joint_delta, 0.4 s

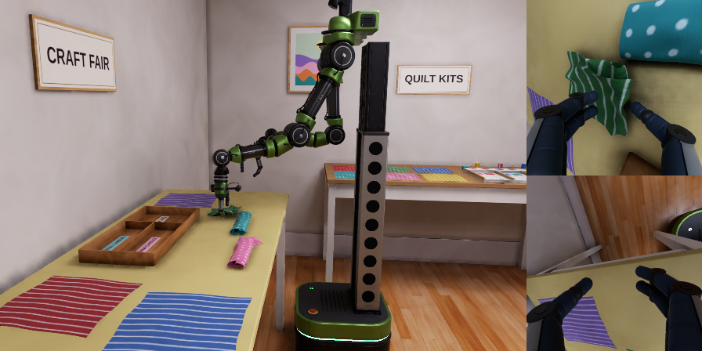R joints -8 -11 106 -20 -43 -152, 511 -195 907, 26 0 -97, -95 20 -25, 60, tips 0 -39 145, 12 37 146, -12 38 147. L joints 19 22 59 -10 -78 -107, 564 339 838, 0 -49 -87, -1 87 -49, 44, tips 0 31 146, 12 -30 147, -12 -30 147. Torso joints 749. Base. Camera 251 2167 1326, 8 -98 -18, -100 -8 1

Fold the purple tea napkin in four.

R500500500500500500501t500500500i500500500m500501500 L516502525502476479501t500501500i500499500m500500499 B500500500
